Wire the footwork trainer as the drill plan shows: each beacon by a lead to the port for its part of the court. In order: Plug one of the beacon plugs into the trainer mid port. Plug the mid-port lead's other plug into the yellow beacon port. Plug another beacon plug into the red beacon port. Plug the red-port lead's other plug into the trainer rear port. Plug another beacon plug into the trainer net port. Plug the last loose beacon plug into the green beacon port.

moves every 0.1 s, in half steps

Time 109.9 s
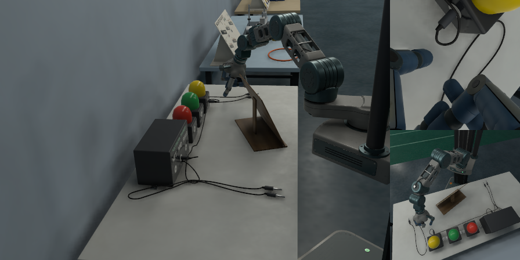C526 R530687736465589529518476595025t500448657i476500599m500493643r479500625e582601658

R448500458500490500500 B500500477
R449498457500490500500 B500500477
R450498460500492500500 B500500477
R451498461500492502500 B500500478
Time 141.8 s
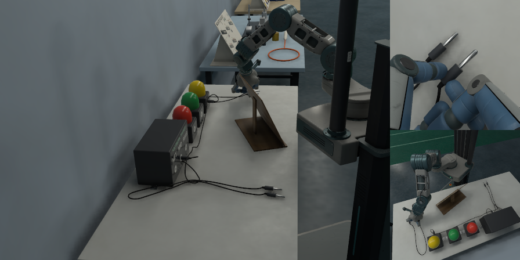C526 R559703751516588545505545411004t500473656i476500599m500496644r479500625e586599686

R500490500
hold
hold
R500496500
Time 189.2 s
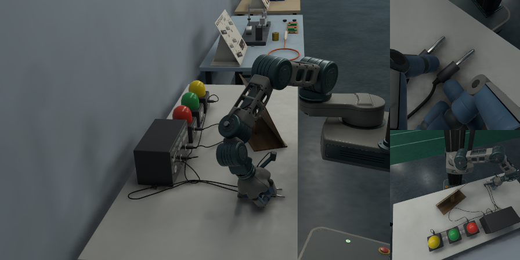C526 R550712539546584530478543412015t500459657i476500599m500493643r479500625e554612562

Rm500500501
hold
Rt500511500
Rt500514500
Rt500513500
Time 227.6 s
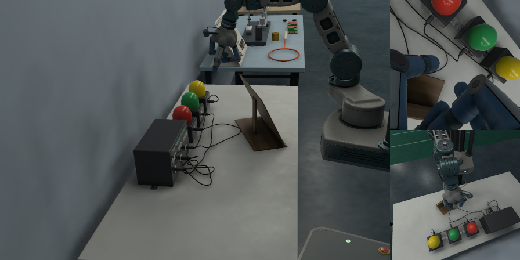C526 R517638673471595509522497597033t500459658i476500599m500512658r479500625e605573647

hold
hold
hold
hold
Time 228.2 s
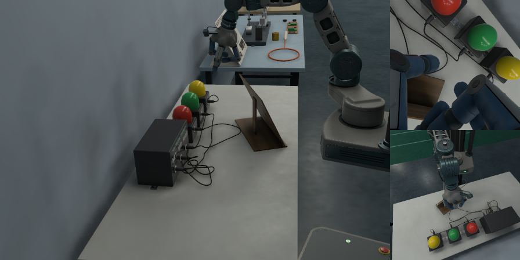C526 R517638673471595509522497597033t500459658i476500599m500512658r479500625e605573647

done
